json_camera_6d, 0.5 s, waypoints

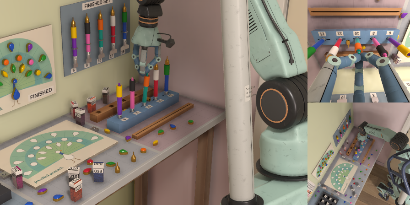R -29 -99 1620, -8 91 40, -92 8 -37, 0, tips 0 -3 143, 6 7 147, -8 5 147. Camera 733, 2 -91 -41
{"arm": {"position": [-0.029, -0.099, 1.620], "rotation": [0.372, 0.401, -0.837, -0.925, 0.083, -0.371], "gripper": 0.000, "thumb": [0.000, -0.003, 0.143], "index": [0.006, 0.007, 0.147], "middle": [-0.008, 0.005, 0.147]}}

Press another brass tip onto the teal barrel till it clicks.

{"arm": {"position": [-0.029, -0.113, 1.613], "rotation": [0.371, 0.394, -0.841, -0.926, 0.083, -0.369], "gripper": 0.000, "thumb": [0.000, -0.005, 0.145], "index": [0.000, 0.000, 0.143], "middle": [-0.001, 0.001, 0.143]}}
